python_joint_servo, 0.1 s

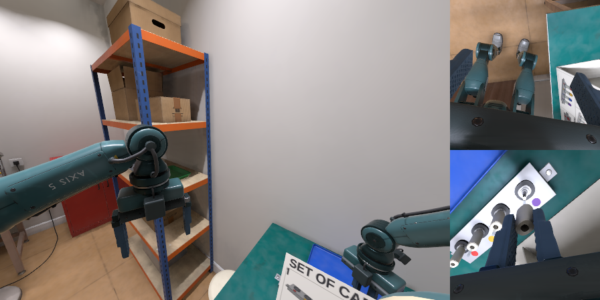R joints 26 119 -71 117 100 -43 97, 206 -531 127, 0 0 -100, -99 14 0, 19. L joints 98 4 -72 84 -83 109 -98, 415 -43 372, 0 0 -100, 0 -100 0, 110. Torso joints 453. Base. Camera 112 -44 632, 86 -45 -24, -47 -88 0
right.servo_j([0.462, 2.077, -1.236, 2.043, 1.747, -0.755, 1.690])
right.gripper.move(0.019)
left.servo_j([1.717, 0.078, -1.260, 1.469, -1.452, 1.903, -1.706])
left.gripper.move(0.110)
torso.move(0.453)
base.move(0.000, 0.000, 0.000)

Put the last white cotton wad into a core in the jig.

right.servo_j([0.451, 2.052, -1.244, 2.029, 1.726, -0.739, 1.704])
right.gripper.move(0.000)
